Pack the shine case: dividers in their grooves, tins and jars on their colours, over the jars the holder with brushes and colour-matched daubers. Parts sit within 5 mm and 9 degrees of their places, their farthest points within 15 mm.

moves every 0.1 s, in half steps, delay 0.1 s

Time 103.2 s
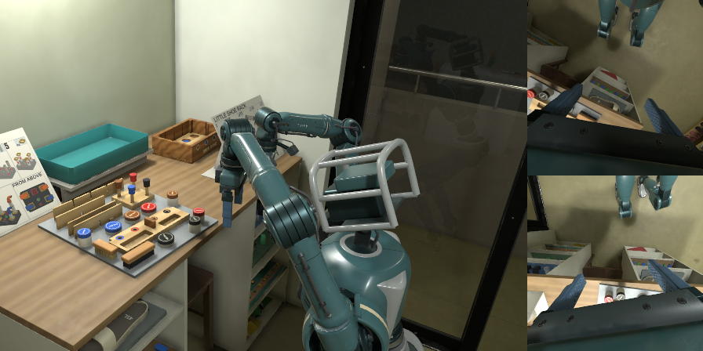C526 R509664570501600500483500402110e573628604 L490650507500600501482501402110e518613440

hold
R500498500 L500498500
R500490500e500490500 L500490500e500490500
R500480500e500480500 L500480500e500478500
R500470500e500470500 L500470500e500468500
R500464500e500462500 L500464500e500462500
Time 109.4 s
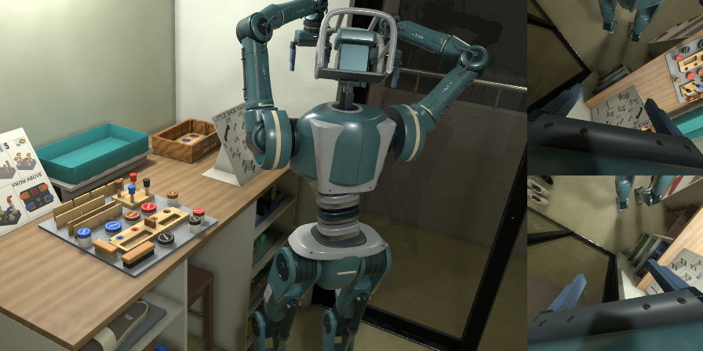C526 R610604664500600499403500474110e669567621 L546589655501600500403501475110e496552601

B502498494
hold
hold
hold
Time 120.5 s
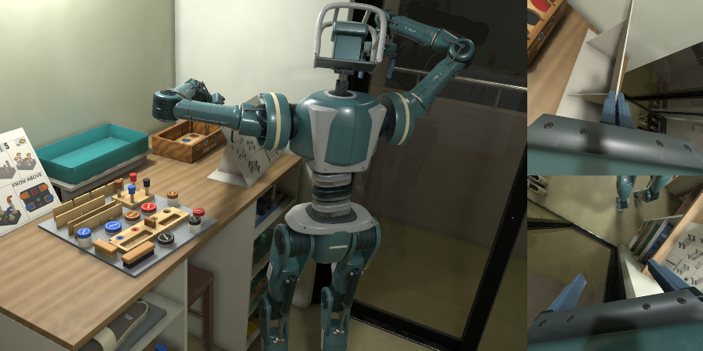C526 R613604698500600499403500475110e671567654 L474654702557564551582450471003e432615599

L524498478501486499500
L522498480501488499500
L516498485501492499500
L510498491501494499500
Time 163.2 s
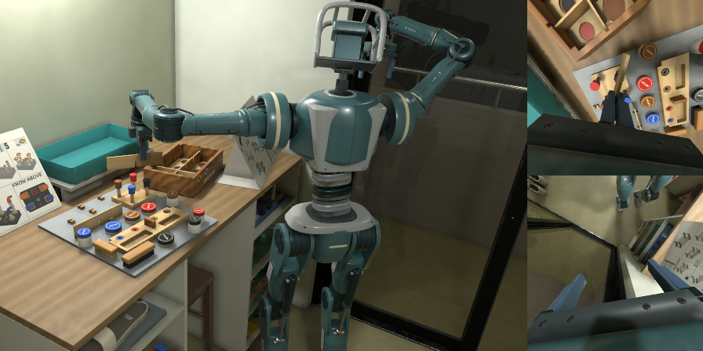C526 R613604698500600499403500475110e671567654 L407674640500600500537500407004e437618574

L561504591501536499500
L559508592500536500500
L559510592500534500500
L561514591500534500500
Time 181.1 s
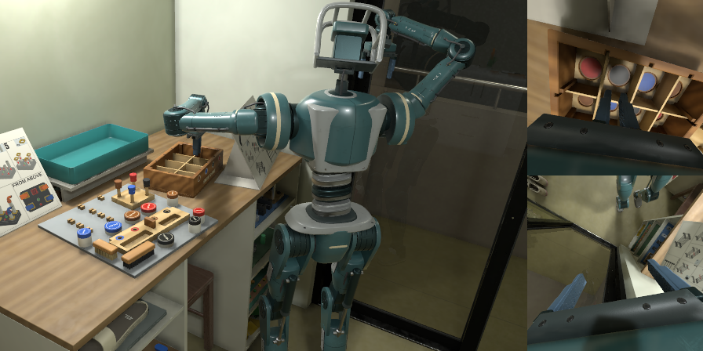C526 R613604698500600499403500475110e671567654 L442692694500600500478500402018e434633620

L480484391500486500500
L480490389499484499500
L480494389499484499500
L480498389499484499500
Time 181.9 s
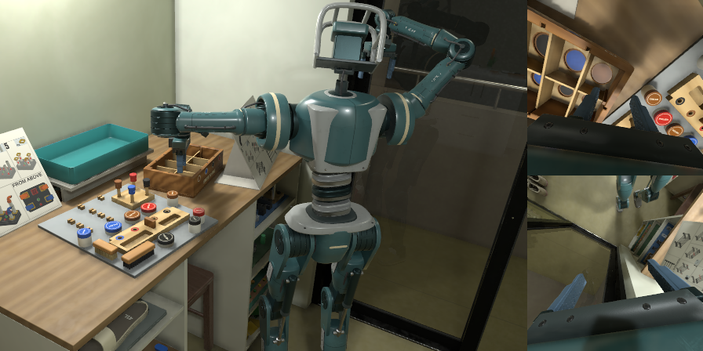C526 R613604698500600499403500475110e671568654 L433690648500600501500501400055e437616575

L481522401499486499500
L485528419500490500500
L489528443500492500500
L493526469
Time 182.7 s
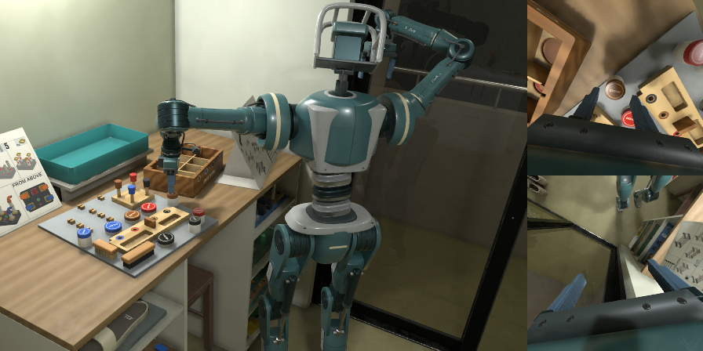C526 R613604698500600499403500475110e671568654 L430698628500600500509500400055e444609563

hold
L500510500500498500500
L500522500
L500532500
L500538500
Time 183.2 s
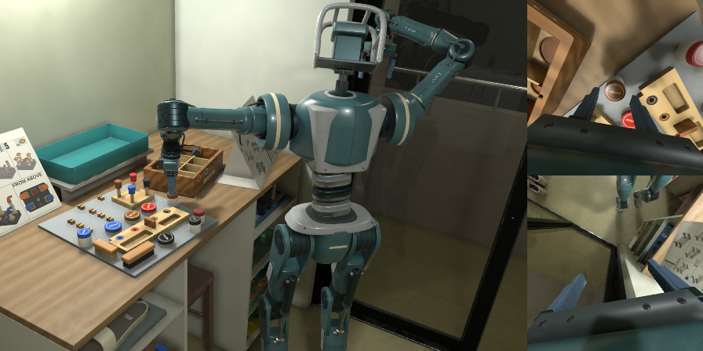C526 R613604698500600499403500475110e671568654 L430701628500600500510500401055e442609564

L500532500
L500522500
L501512501
hold
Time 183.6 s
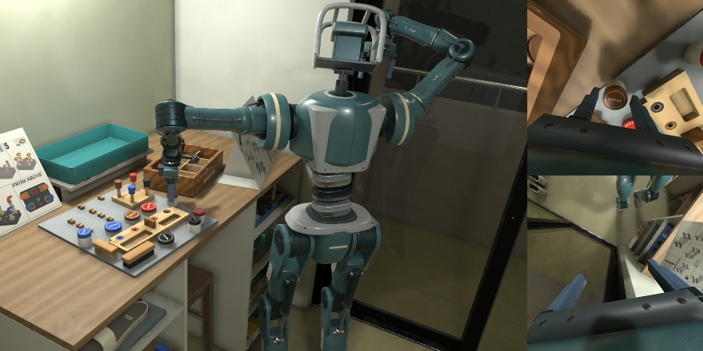C526 R613604698500600499403500475110e671568654 L430707628500600500510500400055e441611567

hold
L499498499500500500460
L499500499500500500460
L500500500500500500460
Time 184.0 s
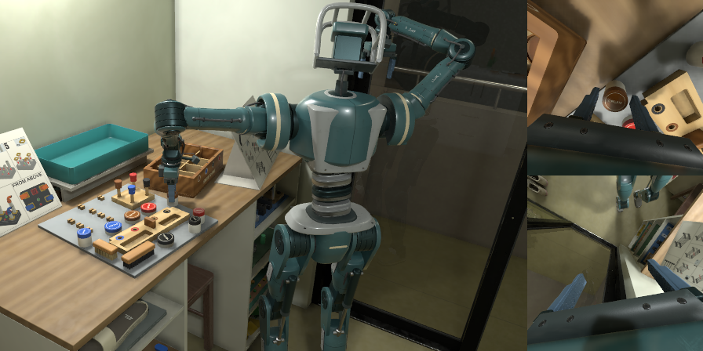C526 R613604698500600499403500475110e671568654 L430707628500600500510500401046e441610567

L500500500500500500460
L500500500500500500490
L500500500500500500490
L500500500500500500490
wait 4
L500486500e505504490
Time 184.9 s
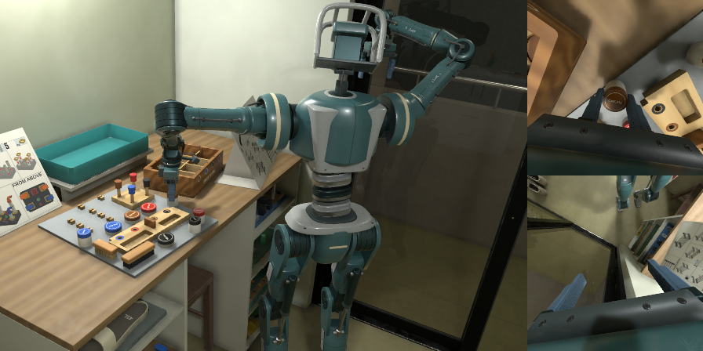C526 R613604698500600499403500475110e671568654 L430708628500600500510500400039e441611567

L500468503500498500500
L499442517500494500500
L501426534500490500500
L499422558499482501500
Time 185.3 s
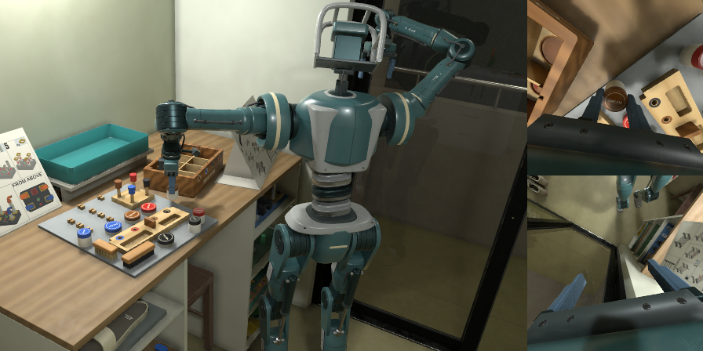C526 R613604698500600499403500475110e671567654 L430697632500600501514500401039e442610564

L499428579499474501500
L500442595500470500500
L498454602500468500500
L499466606500466500500
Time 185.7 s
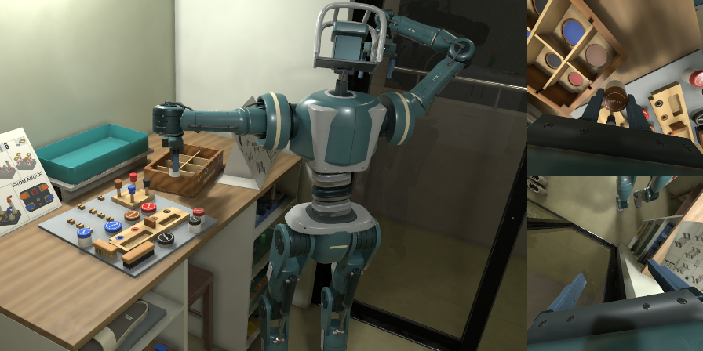C526 R613604698500600499403500475110e671567654 L430683650500600500534500406039e436617577

L499472609501464501500
L499480612501464501500
L499486612501462501500
L500492613501462501500e498528610
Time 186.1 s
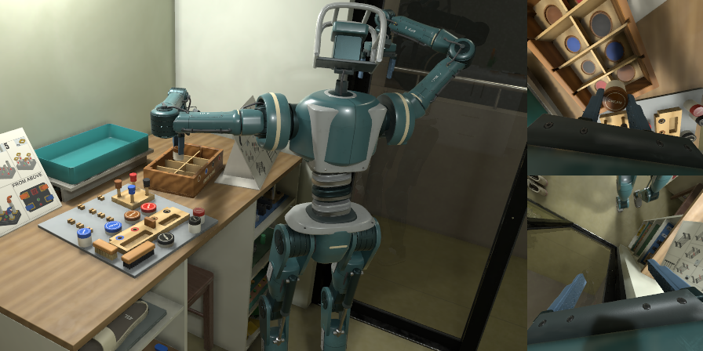C526 R613604698500600499403500475110e671567654 L430679674500600500558499419039e432626599

L500496613501464501500
L499498615501464501500
L499506612501464501500
L499512612501464501500
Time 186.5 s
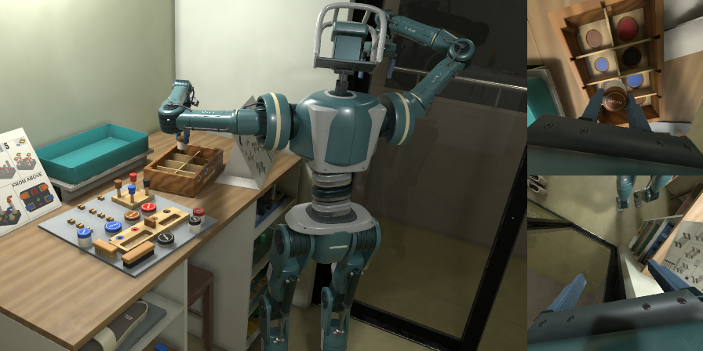C526 R613604698500600499403500475110e671567654 L430678698501600500578499438039e435630624

L498520607501466501500
L497526592501470501500
L498530572501476501500
L498528545501486501500
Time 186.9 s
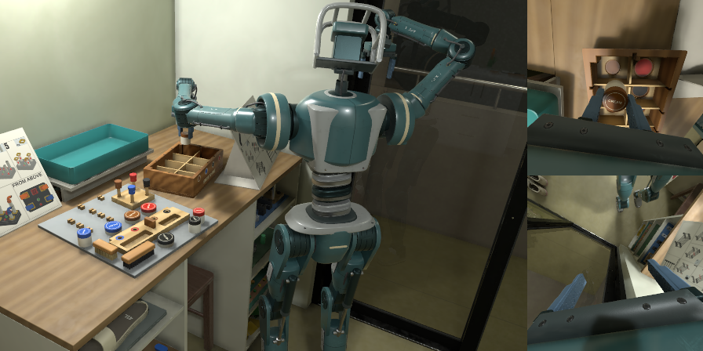C526 R613604698500600499403500475110e671567654 L430683718501600499590499457039e445632645

L498526521501494501500
L495516507
hold
hold
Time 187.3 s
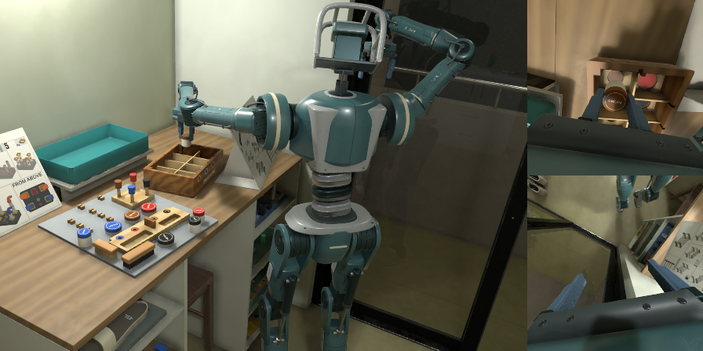C526 R613604698500600499403500475110e671567654 L430687721500600500591500459039e447633648

hold
L501510499
L503524497
L503542497
L501556499
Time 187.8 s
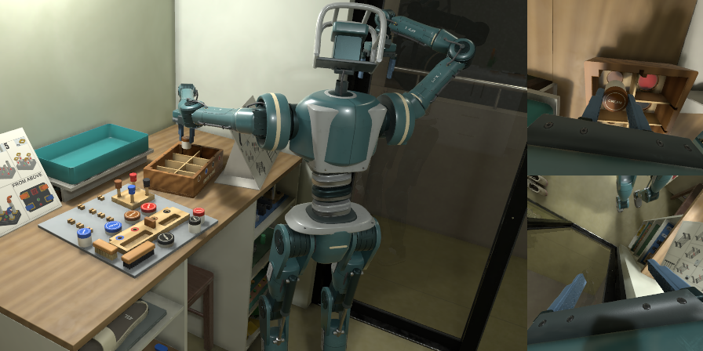C526 R613604698500600499403500475110e671567654 L430691721500600500591500459039e447635647

L500560500
L500554500
L501540501
L500530500
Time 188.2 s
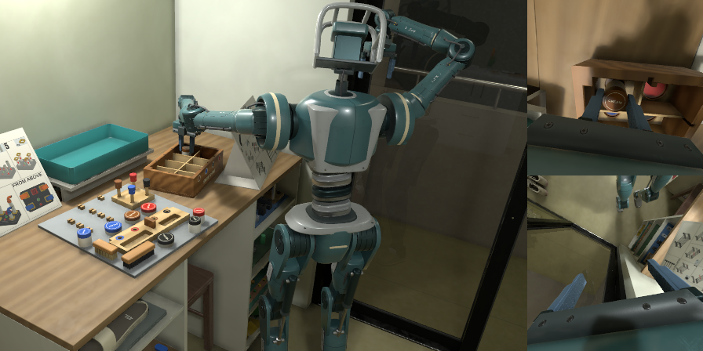C526 R613604698500600499403500475110e671567654 L430703721500600500591500459039e449640648

L500522500
L500518500
L500516500
L500512500
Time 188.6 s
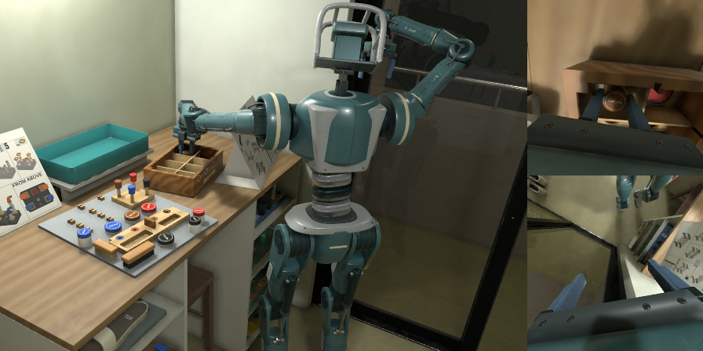C526 R613604698500600499403500475110e671567654 L430707721500600500591500459039e450641649

L501508499
hold
hold
L500502500500500500510
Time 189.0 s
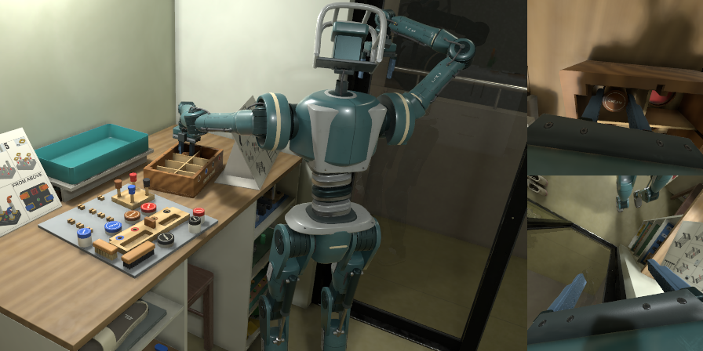C526 R613604698500600499403500475110e671567654 L430708721500600500591500459039e450642649

L500502500500500500508
L500502500
hold
L501492501
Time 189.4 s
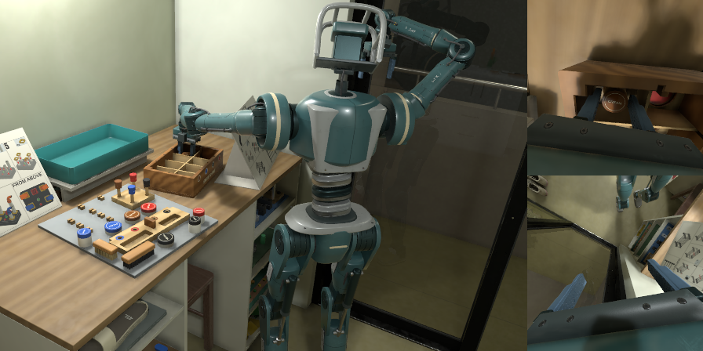C526 R613604698500600499403500475110e671567654 L430708721500600500591500459047e450642649

L500478500
L500454500
L500428500
L498420486500496500500
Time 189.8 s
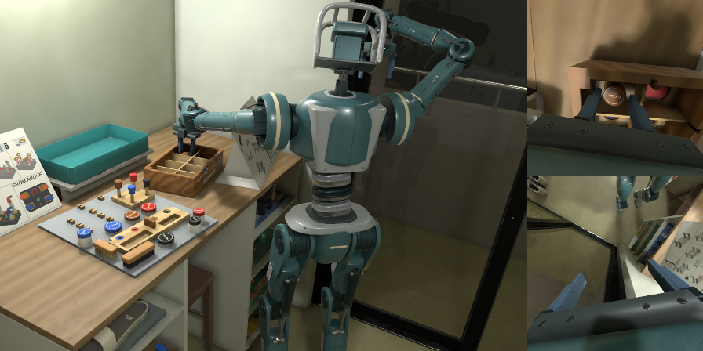C526 R613604698500600499403500475110e671567654 L430699721500600500591500459047e448638648

L494430457500492500500
L488448427499486499500
L483464404499482499500
L482476392499480499522
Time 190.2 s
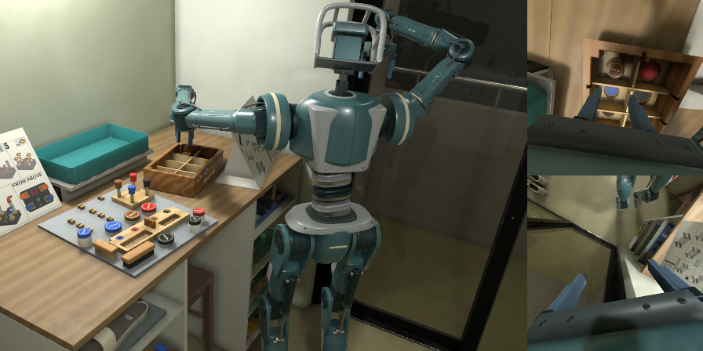C526 R613604698500600499403500475110e671567654 L428687707500600500595500468047e439634632

L481484387500480500500
L483488386499480499500
L481490384499480499500
L481494384499480499500
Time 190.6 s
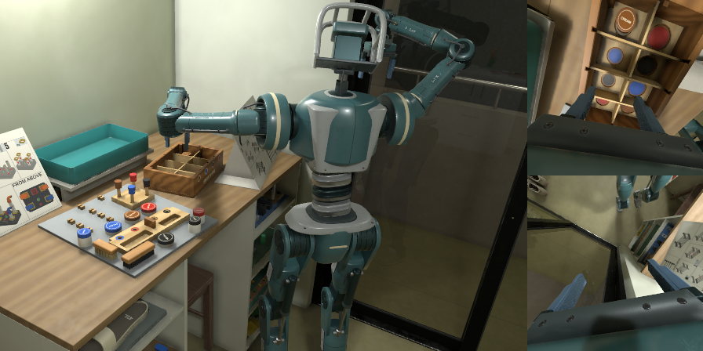C526 R613604698500600499403500475110e671567654 L424684683500600500598500482069e432629608

L481496384499480499500
L481498387499480499500
L481502387500480500500
L483506386500478500500
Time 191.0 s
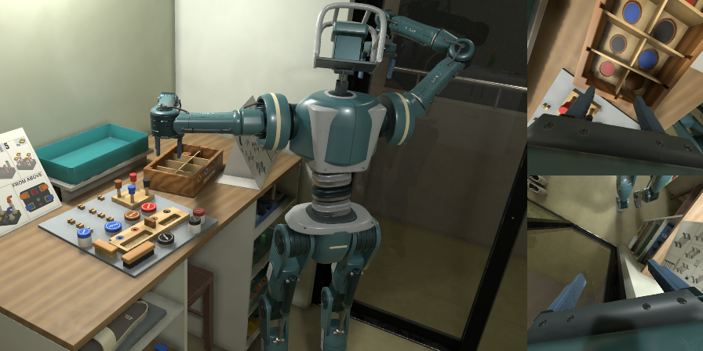C526 R613604698500600499403500475110e671567654 L420683659500600500600501497069e433620585

L483508386499478499500e531454407
L481510387499480499500
L481514390500480497500
L483522389500480500500
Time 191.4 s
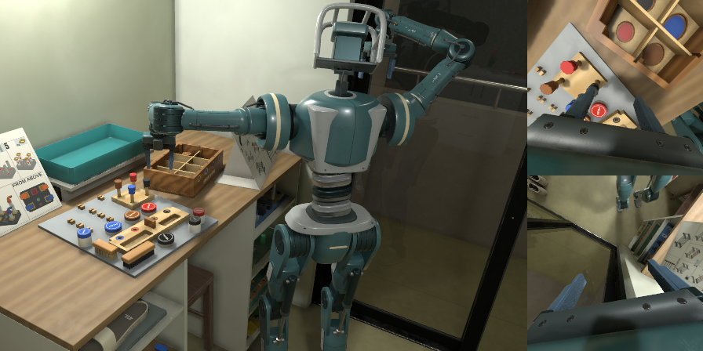C526 R613604698500600499403500475110e671568654 L416686635500600500599500512069e441610567

L482530392500482500500e541470441
L483538404500484500500
L488544424499486499500
L492544450499490499500
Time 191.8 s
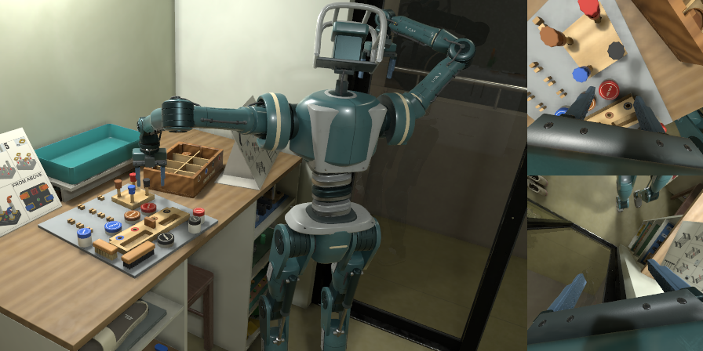C526 R613603698500600499403500475110e671567654 L413694614500600500597500525069e448605557

L496536474
L498522491
L500510500
hold
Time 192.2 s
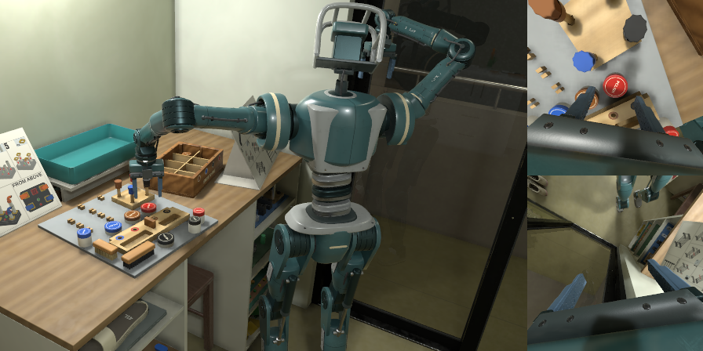C526 R613604698500600499403500475110e671567654 L412699611501600500596499527069e448605557

L500500500
hold
L500506500
L500520500
L501536499
